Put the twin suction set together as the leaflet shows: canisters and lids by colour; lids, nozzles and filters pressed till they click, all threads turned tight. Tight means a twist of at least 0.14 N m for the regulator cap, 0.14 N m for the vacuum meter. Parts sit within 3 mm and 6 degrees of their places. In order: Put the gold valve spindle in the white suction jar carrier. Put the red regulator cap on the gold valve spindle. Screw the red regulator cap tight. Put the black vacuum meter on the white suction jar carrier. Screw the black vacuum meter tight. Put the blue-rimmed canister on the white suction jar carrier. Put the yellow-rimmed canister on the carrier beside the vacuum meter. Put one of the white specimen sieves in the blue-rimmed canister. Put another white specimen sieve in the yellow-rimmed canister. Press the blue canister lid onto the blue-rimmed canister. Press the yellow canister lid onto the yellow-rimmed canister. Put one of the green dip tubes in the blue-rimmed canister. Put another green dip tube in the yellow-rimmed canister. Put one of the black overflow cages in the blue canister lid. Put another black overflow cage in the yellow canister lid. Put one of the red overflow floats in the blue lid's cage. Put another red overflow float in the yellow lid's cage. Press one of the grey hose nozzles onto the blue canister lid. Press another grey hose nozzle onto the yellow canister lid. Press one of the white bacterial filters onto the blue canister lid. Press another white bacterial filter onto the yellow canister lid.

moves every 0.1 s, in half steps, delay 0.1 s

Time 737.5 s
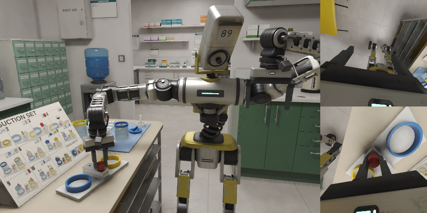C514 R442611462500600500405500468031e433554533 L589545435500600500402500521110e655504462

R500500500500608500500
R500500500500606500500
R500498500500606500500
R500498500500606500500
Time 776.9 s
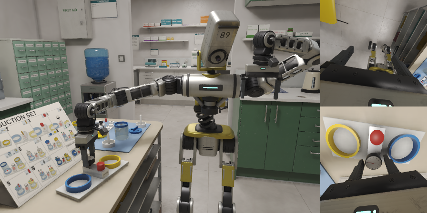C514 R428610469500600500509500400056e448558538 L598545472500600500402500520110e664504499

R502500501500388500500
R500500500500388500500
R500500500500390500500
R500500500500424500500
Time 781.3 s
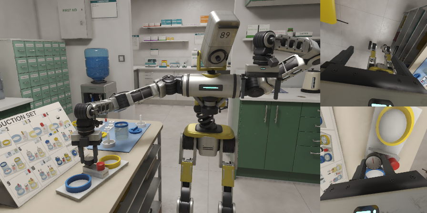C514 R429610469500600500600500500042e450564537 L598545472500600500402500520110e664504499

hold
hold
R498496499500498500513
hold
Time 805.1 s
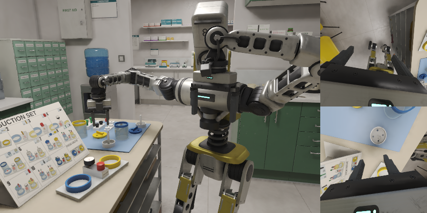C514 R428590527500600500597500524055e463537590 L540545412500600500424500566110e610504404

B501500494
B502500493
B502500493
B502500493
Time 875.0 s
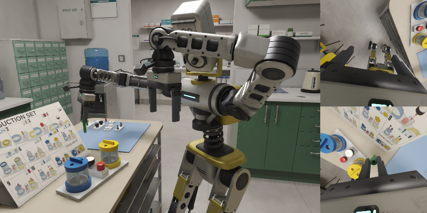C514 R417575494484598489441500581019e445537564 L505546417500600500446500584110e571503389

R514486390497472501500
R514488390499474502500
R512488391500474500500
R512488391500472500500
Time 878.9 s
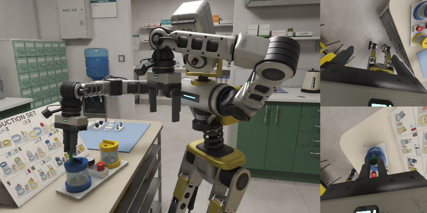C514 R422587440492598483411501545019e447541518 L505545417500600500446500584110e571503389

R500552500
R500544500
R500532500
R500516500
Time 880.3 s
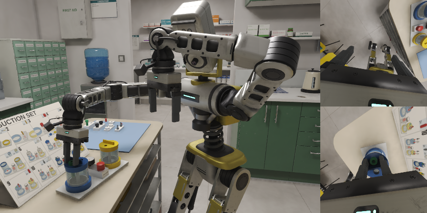C514 R422593440492598484411500546032e446544518 L505545417500600500446500584110e571503389

R495432539498508499505
R491444571500512500500
R491470595500516500500
R489492608500518500500
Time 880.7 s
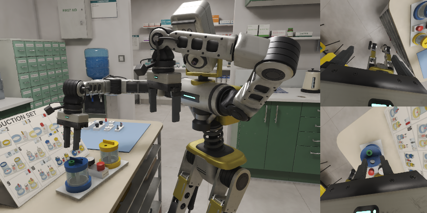C514 R421582454490598484415500553037e443540532 L505545417500600500446500584110e571503389

R487504609500520500500
R487510609501520498500e501502602
R487512609501520498500
R484510610501518498500
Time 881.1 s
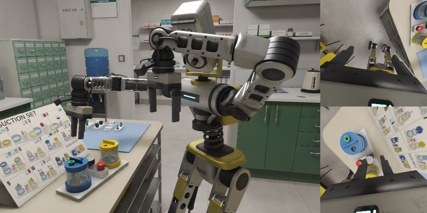C514 R418583477488598485424500565037e443540554 L505546417500600500446500584110e571504389

R482512609500518500500
R482512609500520500500
R480510608503520499500
R478510607503520499500
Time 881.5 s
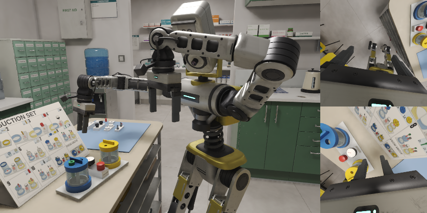C514 R414586500486598487434500575037e448543574 L505545417500600500446500584110e571504389

R477512606500520500500
R477512606500518500500
R477510606500518500500
R475510605500520500500
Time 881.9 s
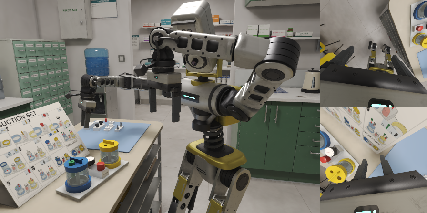C514 R410588520484598489443501582037e457545589 L505545417500600500446500584110e571504389

R472510606502520501500
R472510606502520501500
R470510605500520500500
R469510605500520500500
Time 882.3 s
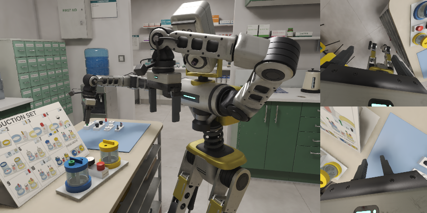C514 R403590546482598491458500591037e466546598 L505545417500600500446500584110e571504389

R468512606500518500500
R466510606500518500500
R467510604502520501500
R465510603502520501500
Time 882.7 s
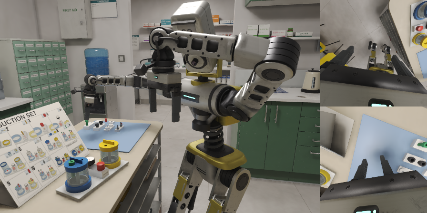C514 R397592565482598493469501595037e471546603 L505545417500600500446500584110e571504389

R463510602502520501500
R462510604500520500500
R463512602500520500500
R462516599502518501500
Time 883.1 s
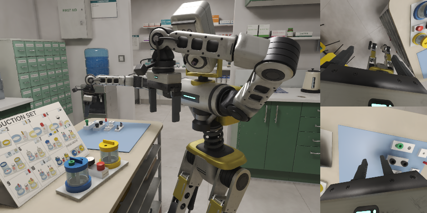C514 R389594588481598496484501599037e470546602 L505545417500600500446500584110e571504389

R463524593502516501500
R473534567501512503500e476500480
R485540537501508503500e486500487 Le499502497
R493528514
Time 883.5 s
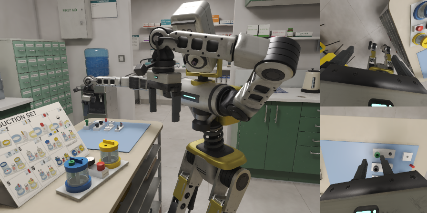C514 R383600605481598498494501600037e465547598 L505545417500600500446500584110e571503389

hold
hold
R500500500
R500506500
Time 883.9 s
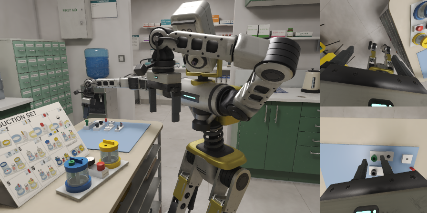C514 R382603606480598499495500600037e465547597 L505545417500600500446500584110e571504389

R500528500
R501550498
R501540498
hold
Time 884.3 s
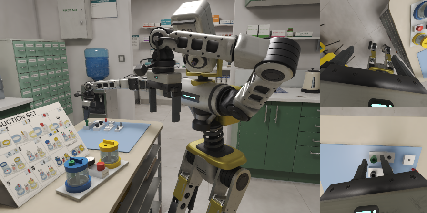C514 R382610606480598499495500600037e465548597 L505545417500600500446500584110e571504389

hold
R502498501500500500463
hold
hold
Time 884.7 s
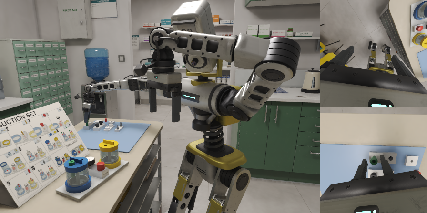C514 R383610606480598499495500600019e465548597 L505545417500600500446500584110e571504389

hold
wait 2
R498470499
R500438496
R511428476500496500500
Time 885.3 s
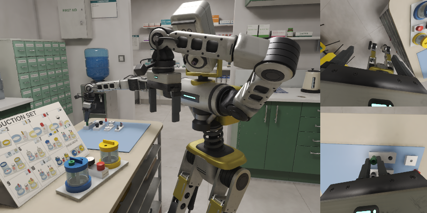C514 R383604605480598499495500600019e465547598 L505545417500600500446500584110e571504389

R525438452500488500500
R536452428501482498500
R544464410499478497500
R547474400498476499500
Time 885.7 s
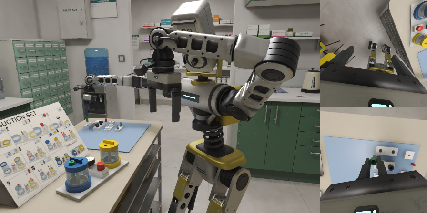C514 R388594594480598498485499599019e471546603 L505545417500600500446500584110e571504389

R549478399498476499500
R549480399498476499500
R549480399498476499500
R548480397499476497500
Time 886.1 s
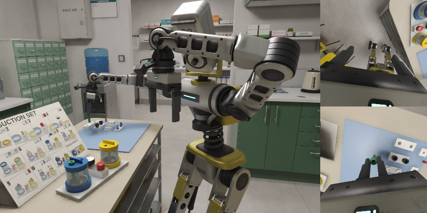C514 R400588570481598494466500594019e474545605 L505545417500600500446500584110e571504389

R548480397499476497500
R550480398500474500500
R549480399500474500500
R549480399498476499500
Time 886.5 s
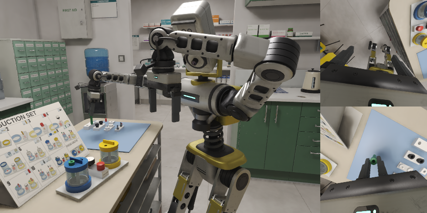C514 R409584551482598491452499587019e471545602 L505545417500600500446500584110e571504389

R547478400499476497500
R549478401499476497500e462488464 Le500500500
R549478399500476500500e460482459
R549478401499476502500
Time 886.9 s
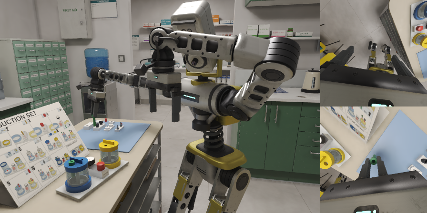C514 R421579527485598487435500576019e463543595 L505545417500600500446500584110e571504389

R549480401500476500500
R547480400498476499500
R549480399498476499500
R549478399500476500500
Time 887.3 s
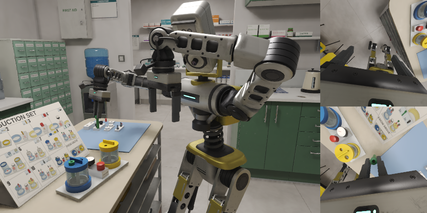C514 R431574506487598485423500563019e453540582 L505545417500600500446500584110e571504389

R549480401500476500500
R548488403498476499500e469480421
R544498410498478499500
R532516437500484500500
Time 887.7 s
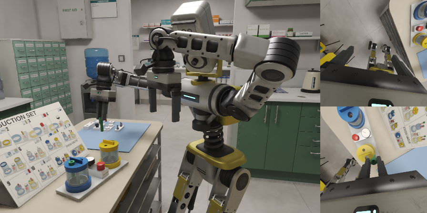C514 R441572485490598483413500549019e446536565 L505545417500600500446500584110e571504389

R516530466500492500500
R505524489
hold
hold
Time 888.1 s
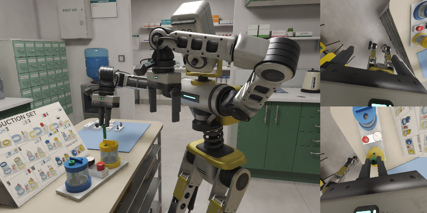C514 R443576481491598483411500546019e445538561 L505545417500600500446500584110e571504389

hold
R500512500
R500524500498500499500
R498530499
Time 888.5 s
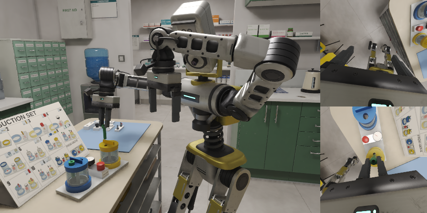C514 R443578481491598482411500546019e445539561 L505545417500600500446500584110e571504389

R501528498
R501522498501498498500
R500516500
R500514500
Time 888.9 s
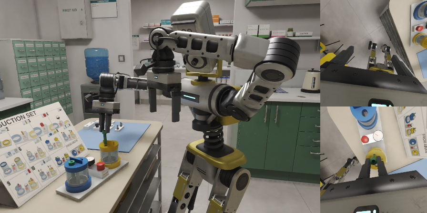C514 R443583481492598482411501545019e444541562 L505545417500600500446500584110e571504389

R500514500
R500508500
hold
R500500500
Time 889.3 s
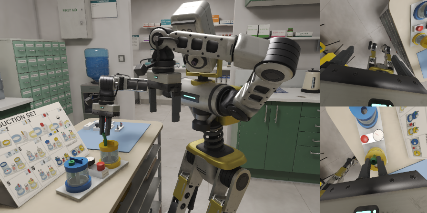C514 R443585481492598482411501545019e444542562 L505545417500600500446500584110e571504389

hold
R500504500
R500520500
R500538500
R500548500
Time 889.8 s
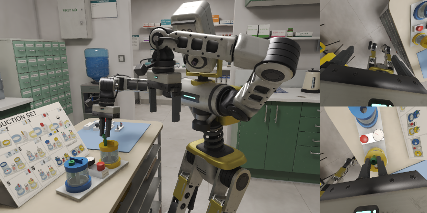C514 R443589481492598482411501545019e444544562 L505545417500600500446500584110e571504389

R500546500
R500532500
R500516500
R500506500
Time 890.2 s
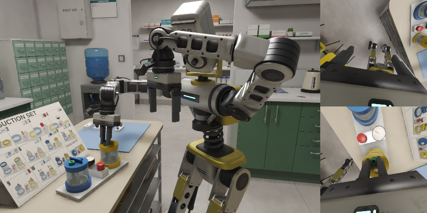C514 R443596481492598482411501545019e444547562 L505545417500600500446500584110e571504389

hold
hold
R500502500500500500513
hold
hold
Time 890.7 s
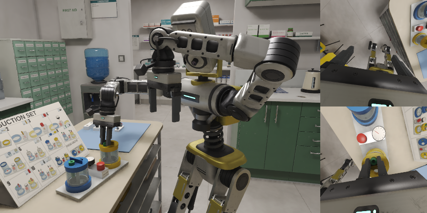C514 R443597481492598482411501545032e444547563 L505545417500600500446500584110e571504389

hold
R500490500
R500474500
R494460508
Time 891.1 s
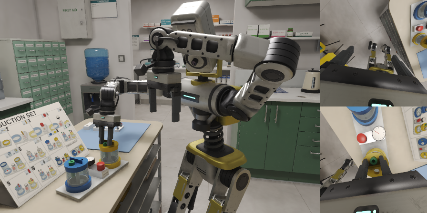C514 R443593481492598482411501545032e444546563 L505545417500600500446500584110e571504389

R485454526
R469464552503502499510e515480544
R456486579504500497500
R449506595504500497500
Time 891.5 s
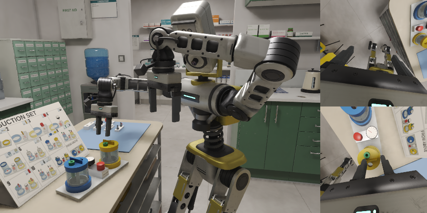C514 R436588494493598483411501546042e448543572 L505545417500600500446500584110e571504389

R450514602505500498500
R454514602505500498500
R460514605505500498500
R461514607505502498500
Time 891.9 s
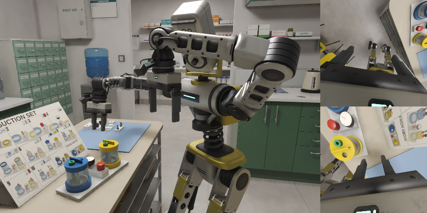C514 R426591516494599487411501546042e456545588 L505545417500600500446500584110e571504389

R462512608505502498500
R465512607505500498500
R467514608505500498500
R469514609
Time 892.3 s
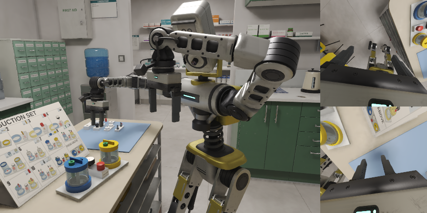C514 R419593539496599490411501546042e466546599 L505545417500600500446500584110e571504389

R471514608505500498500
R473512609505500498500
R473512609505500498500
R474512612505502498500
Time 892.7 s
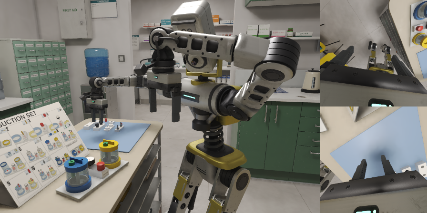C514 R414596560497600492411501546042e475546605 L505545417500600500446500584110e571504389

R475512610
R477514611505500498500
R479514611505500498500e511504510
R479512611505500498500e506506505
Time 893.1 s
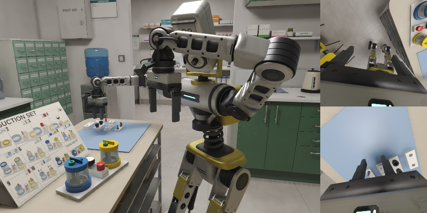C514 R409599583499600495412501547042e478545608 L505546417500600500446500584110e571504389

R479512611504500500500e499504502
R479516610504500500500
R479522610505500498500
R483530589505500498500
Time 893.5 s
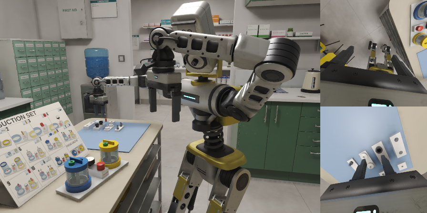C514 R404603610500600498412501547042e477546607 L505545417500600500446500584110e571504389

R488542558
R493536530
R497518512
R497504501502500501500
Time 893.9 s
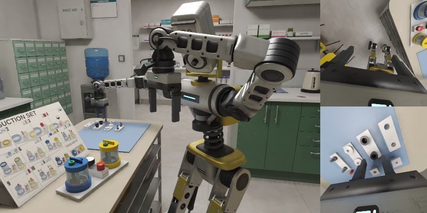C514 R403609616500600499412501547042e474547605 L505545417500600500446500584110e571504389

hold
hold
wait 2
R501502498
hold
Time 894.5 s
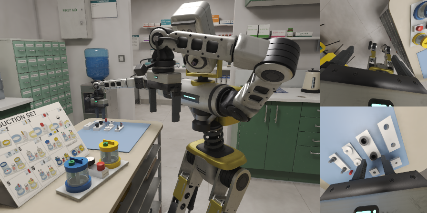C514 R403609616500600500412500547042e474547605 L505545417500600500446500584110e571504389

hold
hold
R500528500
R500552500
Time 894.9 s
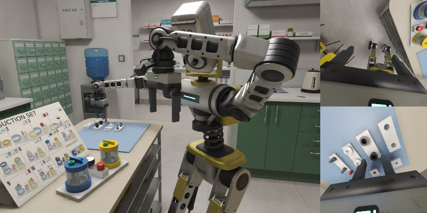C514 R403613615500600500412500547042e474547605 L506545417500600500446500584110e571504389

R500540500
R500514500
hold
hold
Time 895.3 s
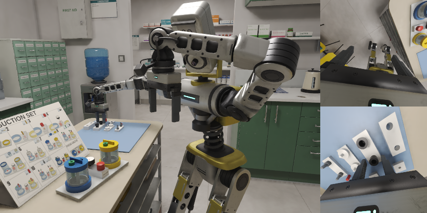C514 R403616615500600500412500547042e473548604 L505545417500600500446500584110e571504389

R500500500500500500460
R500500500500500500460
R500498500500500500466
hold
